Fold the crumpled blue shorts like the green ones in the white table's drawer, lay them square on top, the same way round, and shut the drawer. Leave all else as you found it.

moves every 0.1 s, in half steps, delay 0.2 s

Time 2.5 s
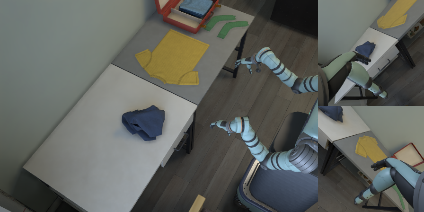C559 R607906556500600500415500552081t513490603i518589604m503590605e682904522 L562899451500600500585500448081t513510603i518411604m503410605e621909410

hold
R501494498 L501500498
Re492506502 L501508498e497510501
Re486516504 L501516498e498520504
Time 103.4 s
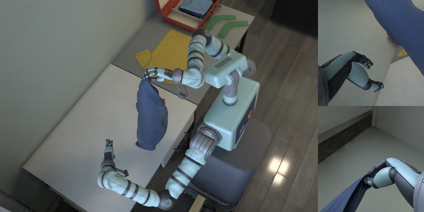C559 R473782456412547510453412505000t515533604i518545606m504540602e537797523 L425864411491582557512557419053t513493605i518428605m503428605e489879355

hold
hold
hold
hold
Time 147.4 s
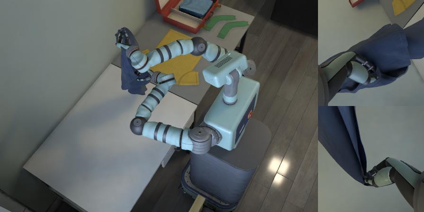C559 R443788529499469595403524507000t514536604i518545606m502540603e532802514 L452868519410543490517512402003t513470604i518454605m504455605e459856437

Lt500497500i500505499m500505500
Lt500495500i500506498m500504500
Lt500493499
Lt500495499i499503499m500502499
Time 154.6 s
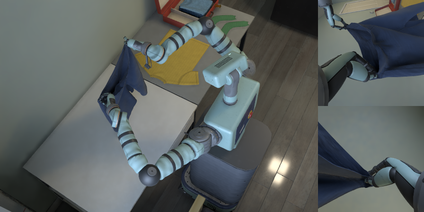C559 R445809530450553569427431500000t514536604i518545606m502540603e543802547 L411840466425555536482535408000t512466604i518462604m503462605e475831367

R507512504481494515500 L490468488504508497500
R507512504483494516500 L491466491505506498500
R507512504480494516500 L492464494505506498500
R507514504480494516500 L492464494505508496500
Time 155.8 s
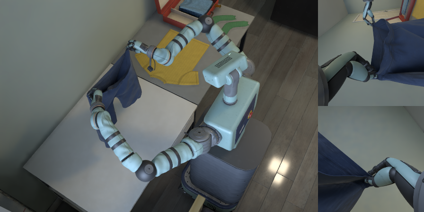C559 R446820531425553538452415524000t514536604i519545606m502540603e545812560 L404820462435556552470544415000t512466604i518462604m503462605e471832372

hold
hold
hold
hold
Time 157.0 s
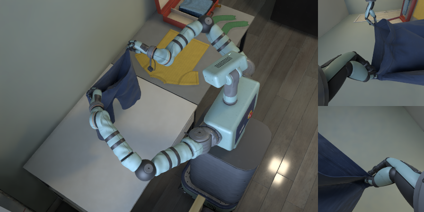C559 R446820531424553538453415524000t514536604i519545606m502540603e545813560 L404820462435556552470544415000t512466604i518462604m503462605e471832372

hold
hold
hold
hold
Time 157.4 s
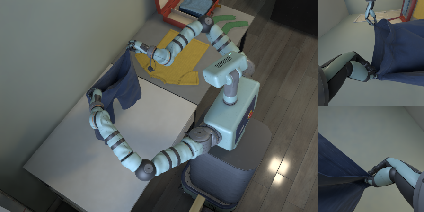C559 R446820531424553538453415524000t514536604i519545606m502540603e545813560 L404820462435556552470544415000t512466604i518462604m503462605e471832372

hold
hold
hold
hold
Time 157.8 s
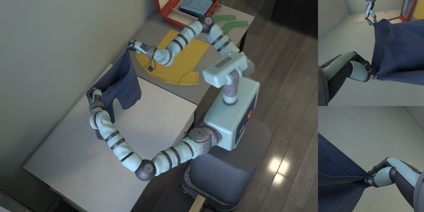C559 R446820531424553538453415524000t514536604i519545606m502540603e545813560 L404820462435556552470544415000t512466604i518462604m503462605e471832372

hold
hold
hold
hold
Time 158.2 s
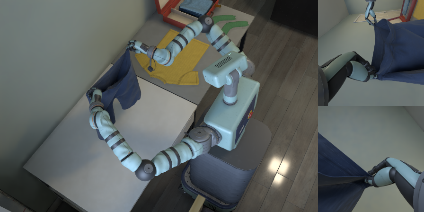C559 R446820531424553538453415524000t514536604i519545606m502540603e545813560 L404820462435556552470544415000t512466604i518462604m503462605e471832372

hold
hold
hold
hold
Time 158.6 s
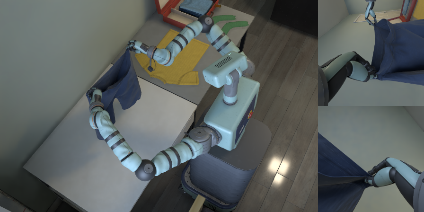C559 R446820531424553538453415524000t514536604i519545606m502540603e545813560 L404820462435556552470544415000t512466604i518462604m503462605e471832372

hold
hold
hold
hold
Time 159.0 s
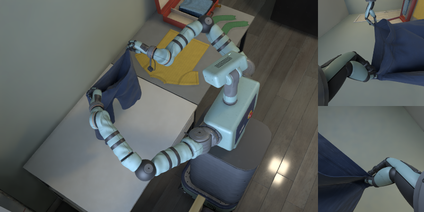C559 R446820531424553538453415524000t514536604i519545606m502540603e545813560 L404820462435556552470544415000t512466604i518462604m503462605e471832372

hold
hold
hold
hold
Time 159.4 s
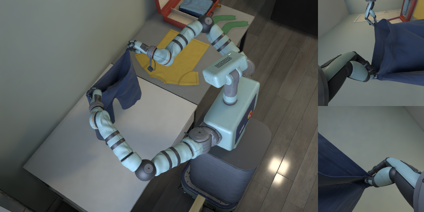C559 R446820531424553538453415524000t514536604i519545606m502540603e545813560 L404820462435556552470544415000t512466604i518462604m503462605e471832372

hold
hold
hold
hold
hold
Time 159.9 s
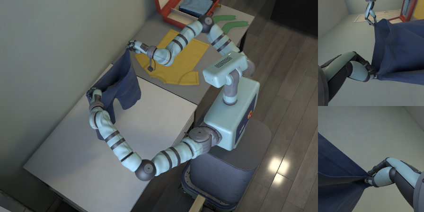C559 R446820531424553538453415524000t514536604i519545606m502540603e545813560 L404820462435556552470544415000t512466604i518462604m503462605e471832372

hold
hold
hold
hold
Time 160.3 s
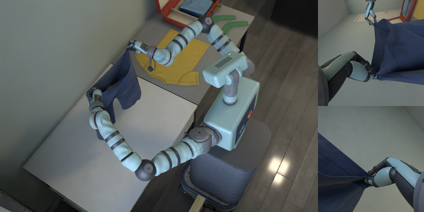C559 R446820531424553538453415524000t514536604i519545606m502540603e545813560 L404820462435556552470544415000t512466604i518462604m503462605e471832372

hold
hold
hold
hold
hold
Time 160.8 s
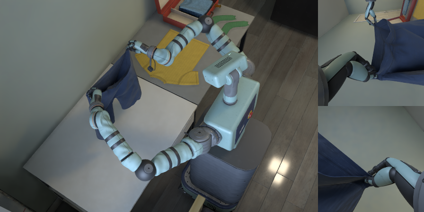C559 R446820531424553538453415524000t514536604i519545606m502540603e545813560 L404820462435556552470544415000t512466604i518462604m503462605e471832372

hold
hold
hold
hold
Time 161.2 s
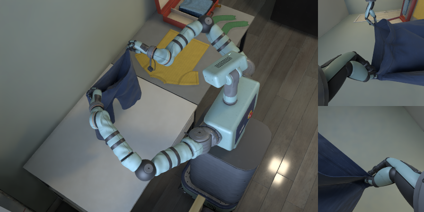C559 R446820531424553538453415524000t514536604i519545606m502540603e545813560 L404820462435556552470544415000t512466604i518462604m503462605e471832372

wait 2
B501500500
B509500500
R504498502 B520500500
R496502507500500500500 B524500500
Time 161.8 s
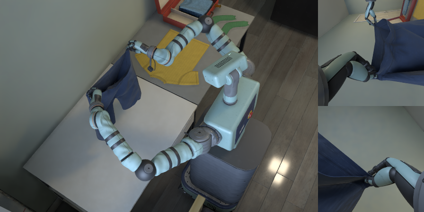C559 R446820531424553538453415524000t514536604i519545606m502540603e544813561 L404820462435556552470544415000t512466604i518462604m503462605e469832373

B517500500
hold
hold
hold
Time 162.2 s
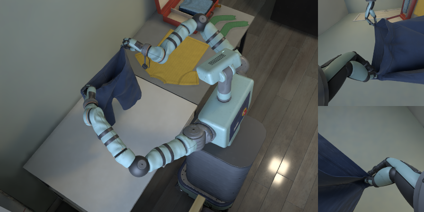C559 R437821536424554538452416525000t514536604i519545606m502540603e538813565 L395821468436557552471544415000t512466604i518462604m503462605e463832377

hold
hold
hold
hold
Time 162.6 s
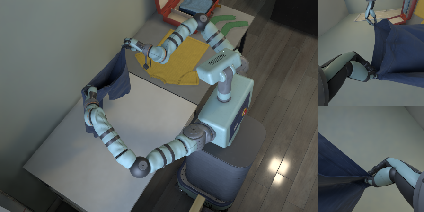C559 R441819534424552538453415524000t514536604i519545606m502540603e538813565 L399819465435555552470544416000t512466604i518462604m503462605e464832377

hold
hold
hold
R507494499 L507494499
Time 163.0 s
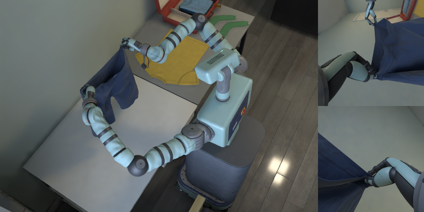C559 R438821536424553538453415525000t514536604i519545606m502540603e538813565 L396820467435556552470544415000t512466604i518462604m503462605e464832377

hold
R500500504 L498502504
R499510502e476568519 L500512504500500500500e486536509
R502528501e451652533 L503526504e471578516
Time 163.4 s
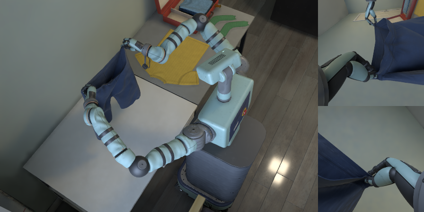C559 R439820535424553538453415524000t514536604i519545606m502540603e537813565 L397820467435556552470544415000t512466604i518462604m503462605e463832377

R500544504498500499500e439696524 L499542502e468600522
R499542506500500500500e437704498 L499542502e470600522
R504534505e437696469 L503534499e472592523
R511516501e446670444 L509514496e476570524
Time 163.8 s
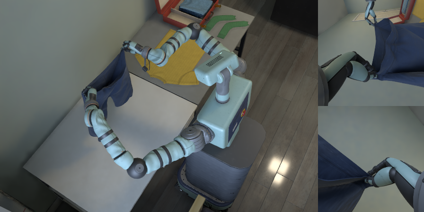C559 R438826535424554537452416525000t514536604i519545606m502540603e529839569 L396826467435556552470544415000t512466604i518462604m503462605e459846379

R514498499e461620436 L513494493e484540521
R512492499e483556459 L512488495e491514513
hold
hold
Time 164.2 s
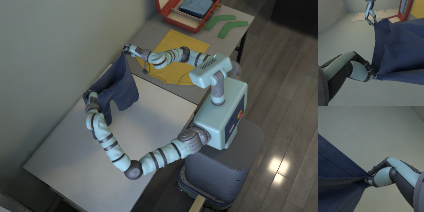C559 R438831535424554537452416525000t514536604i519545606m502540603e517876558 L396831467435556552470544415000t512466604i518462604m503462605e454861384

R503500504
hold
hold
hold
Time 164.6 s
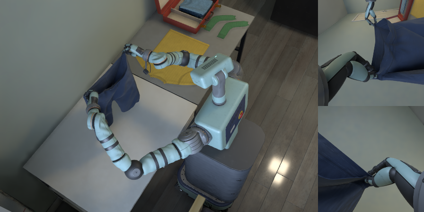C559 R439831535424553538453415524000t514536604i519545606m502540603e517877557 L397831467435556552470544415000t512466604i518462604m503462605e454861384

hold
hold
hold
hold
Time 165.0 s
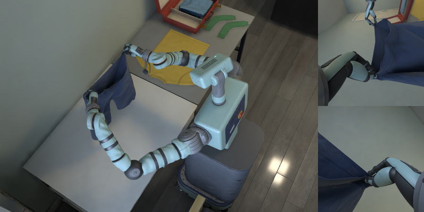C559 R439831535424553538453415524000t514536604i519545606m502540603e517877557 L397831467435556552470544415000t512466604i518462604m503462605e454861384

hold
hold
hold
hold
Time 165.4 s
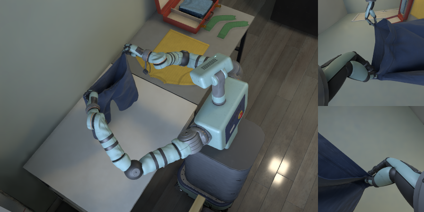C559 R438831535424553538453415524000t514536604i519545606m502540603e517877557 L396831467435556552470544415000t512466604i518462604m503462605e454861384

hold
hold
hold
hold
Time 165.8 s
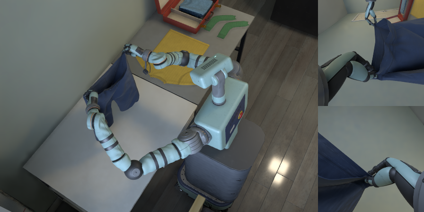C559 R438831535424553538453415524000t514536604i519545606m502540603e517877557 L397831467435556552470544415000t512466604i518462604m503462605e454861384

hold
hold
hold
hold
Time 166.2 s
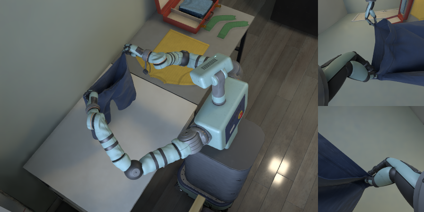C559 R438831535424553538453415524000t514536604i519545606m502540603e517877557 L396831467435556552470544415000t512466604i518462604m503462605e454861384

hold
hold
hold
hold
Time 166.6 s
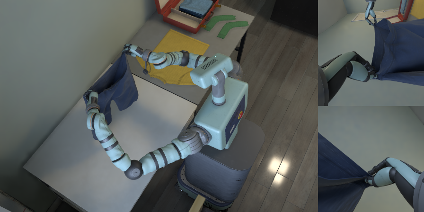C559 R438831535424553538453415524000t514536604i519545606m502540603e517877557 L397831467435556552470544415000t512466604i518462604m503462605e454861384

hold
hold
hold
hold
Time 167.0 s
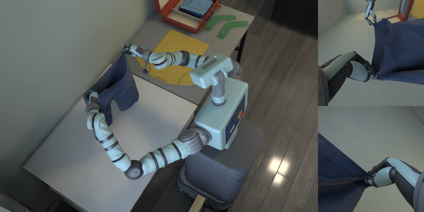C559 R438831535424553538453415524000t514536604i519545606m502540603e517877557 L397831467435556552470544415000t512466604i518462604m503462605e454861384

hold
hold
hold
hold
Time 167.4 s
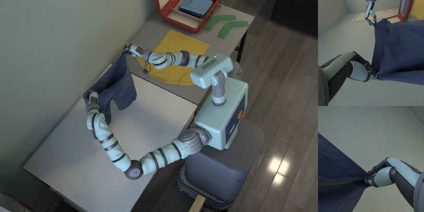C559 R438831535424553538453415524000t514536604i519545606m502540603e517877557 L397831467435556552470544415000t512466604i518462604m503462605e454861384

hold
hold
hold
hold
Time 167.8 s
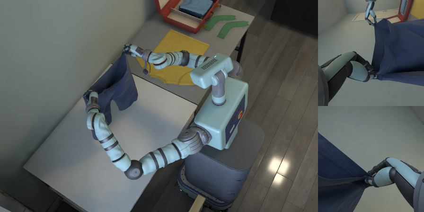C559 R438831535424553538453415524000t514536604i519545606m502540603e517877557 L397831467435556552470544415000t512466604i518462604m503462605e454861384

hold
hold
hold
hold
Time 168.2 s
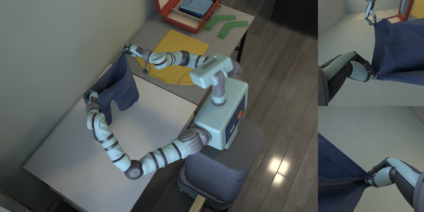C559 R438831535424553538453415524000t514536604i519545606m502540603e517877557 L397831467435556552470544415000t512466604i518462604m503462605e454861384

hold
hold
hold
hold
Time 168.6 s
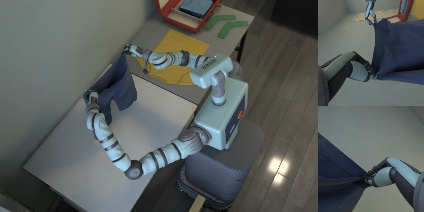C559 R438831535424553538453415524000t514536604i519545606m502540603e517877557 L397831467435556552470544415000t512466604i518462604m503462605e454861384

hold
hold
hold
hold
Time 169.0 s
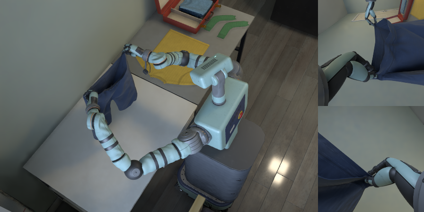C559 R438831535424553538453415524000t514536604i519545606m502540603e517877557 L397831467435556552470544415000t512466604i518462604m503462605e454861384

hold
hold
hold
R487496511501498503500 L487496511503498499500
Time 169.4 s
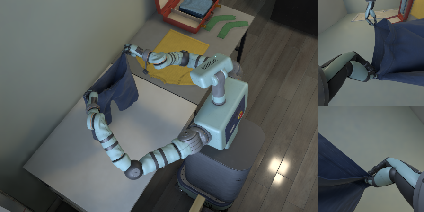C559 R438831535424553538453415524000t514536604i519545606m502540603e517877557 L397831467435556552470544415000t512466604i518462604m503462605e454861384

R466496525 L465496522506496501500
R444498541502496505500 L444498538508494502500
R430500551502494508500 L426498549511494501500
R425500555504494509500e508468520 L422500553515492501500
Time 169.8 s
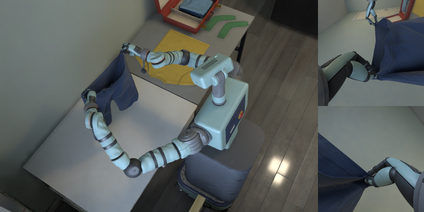C559 R433831538423552537454415524000t514536604i519545606m502540603e518874560 L391831470434554552472546416000t512466604i518462604m503462605e451862391

R425498555505492512500e503466511 L421500551517490502500
R426498554505490512500e497470501 L422498549517488502500
R429500553506490514500e491472491 L425498548520486504500
R437502550507488517500 L434504544523484503500
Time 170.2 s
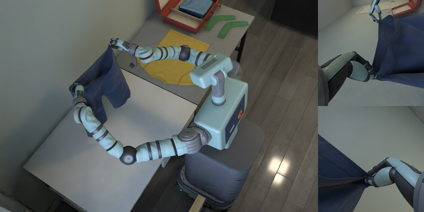C559 R415832550418545535459411519000t514536604i519545606m502540603e518868561 L373832481432549554476555420000t512465604i518461604m503462605e446863410

R448506543507488517500i496474486 L446510537526482502500
R474526527506488514500 L471526521521482502500
R500542509504490509500 L496540503517486502500
R524558493501494503500 L521554486508494502500
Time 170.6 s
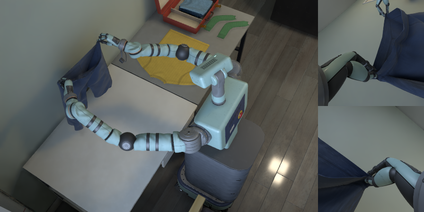C559 R401834559411534530468406511000t514536604i519545606m502540603e516867558 L359834491426539555483568429000t512465604i518461604m503462605e445866422

R544568481499496497500 L539566473497502501500
R557564474499496493500e536556535 L556564464492506498500e516552427
R566560469498496490500e539548537 L565558460490508497500e521540418
R568560466498496487500e539550530 L566558461488508498500
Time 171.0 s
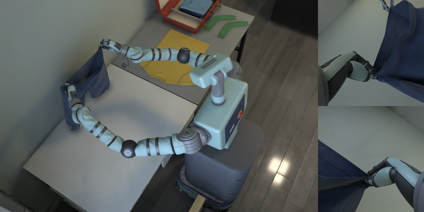C559 R406848555409534526468406509000t514536604i519545606m502540603e522880564 L363848487425538554485570430000t512465604i518461604m503462605e447880409

R565562467498496487500e538550522 L565560462488508498500
R564564469498496487500e538548518 L563562463488508496500
R563566468498496487500e538548514 L560564464488510496500
R563566468497496489500e538548509 L560564464490510497500
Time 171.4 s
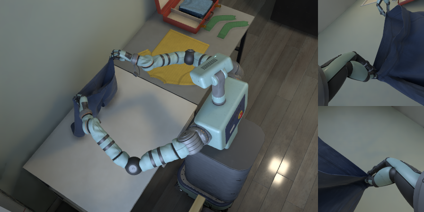C559 R419861547412541523460409510000t514536604i519545606m502540603e530891569 L377862479429544554482564425000t512465604i518461604m503462605e454886391

R563564468497496489500e537546506 L563564463490508497500
R564564466498496487500e538544505 L563564463488508496500
R564566466498496487500e538544502 L563564463488510496500
R562566465498496487500e539544498 L562564465488510496500
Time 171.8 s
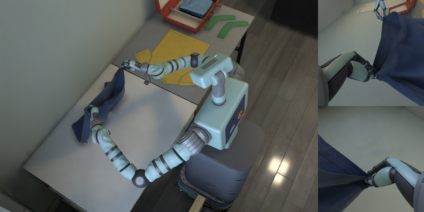C559 R432876539415549519452413510000t514536604i519545606m502540603e539902570 L390877470433550555479558421000t512465604i518461604m503462605e463892378

R561568467498496487500e540544497 L562564465488508496500
R562566465498496487500e541542495 L562564465488508496500
R564566466498494487500e544540494 L563566463488510498500
R564564464499490486500e546530502 L563564463488510498500
